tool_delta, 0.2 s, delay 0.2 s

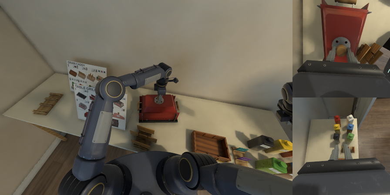R 587 392 176, 61 79 -10, -15 0 -99, 17. L 95 568 472, 0 100 0, 2 0 -100, 34. Base. Camera 789, 0 77 63, 100 0 0

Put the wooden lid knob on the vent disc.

R500500500500500500500 L500500503500500500466 B500500500
